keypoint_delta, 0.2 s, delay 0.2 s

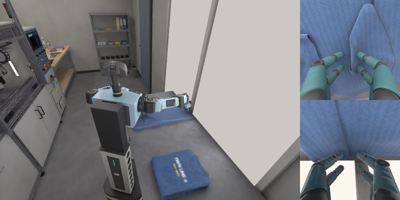R 444 959 1216, 40 91 9, -26 2 96, 30, tips 18 -23 131, 19 23 131, -19 23 131, -19 -23 131. L -51 960 1135, 1 100 -4, 6 -4 -100, 31, tips 19 23 131, 19 -23 131, -19 -23 131, -19 23 131. Base. Camera 1810, 0 56 83, 100 -1 0

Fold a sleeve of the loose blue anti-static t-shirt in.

R495500513502500500500499509t500499500i500500500m500500500r500501500 L500499514499502504496499513t500500500i500500500m500499499r500500500 B500500500
